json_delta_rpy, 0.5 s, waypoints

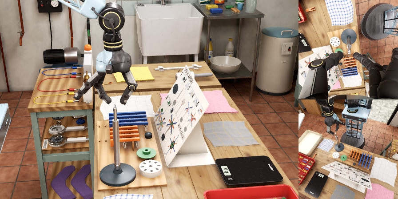R 578 -9 1129, 0 0 -100, -96 29 0, 29, tips 0 -27 176, 30 125 157, 0 25 178, -30 120 161. Camera 499 -1281 1714, 14 90 -42, 99 -15 0

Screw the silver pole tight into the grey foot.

{"arm": {"position": {"x": -4.9, "y": -1.9, "z": -89.5}, "thumb": {"thumb_x": 0.0, "thumb_y": 0.1, "thumb_z": 0.1}, "index": {"index_x": 0.0, "index_y": 0.1, "index_z": -0.1}, "middle": {"middle_x": 0.0, "middle_y": 0.4, "middle_z": 0.1}, "ring": {"ring_x": 0.0, "ring_y": 4.0, "ring_z": -4.0}}}
